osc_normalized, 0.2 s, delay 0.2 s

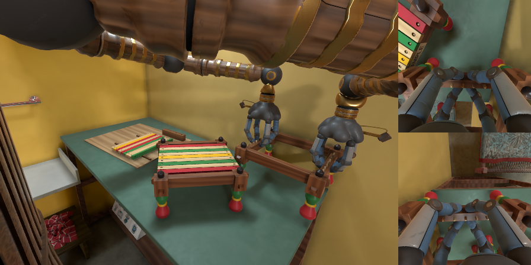R 813 -290 173, -4 0 -100, -81 59 3, 25, tips 0 -23 177, 19 -4 175, -5 22 176, -21 6 175. L 770 -25 176, -4 0 -100, 58 82 -3, 27, tips 0 23 177, 20 4 176, -4 -24 176, -23 -5 177. Base. Camera 81 -485 517, 57 74 -37, 80 -60 3

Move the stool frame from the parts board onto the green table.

[0.003, 0.000, -0.076, 0.000, 0.000, 0.000, 0.90, 0.000, 0.000, 0.000, 0.000, 0.000, 0.000, 0.000, 0.000, 0.000, 0.000, 0.000, 0.000, -0.001, -0.002, -0.081, 0.000, 0.000, 0.000, 0.88, 0.000, 0.000, 0.000, 0.000, 0.000, 0.000, 0.000, 0.000, 0.000, 0.000, 0.000, 0.000, 0.000, 0.000, 0.000]
